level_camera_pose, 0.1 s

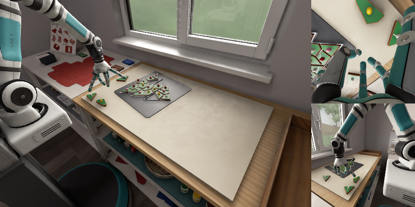R -351 531 872, 5 100 -7, -52 8 85, 25, tips 0 -20 147, 112 -36 130, 12 17 146, -12 17 146, -113 -37 129. Base. Camera 613, -5 63 77, 100 7 0
R412633468505600493448508585025t500500500i500500500m500500500r500500500l500500500 B500500500

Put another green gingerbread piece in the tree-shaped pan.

R399633463505600494440508580025i501500499l501500501
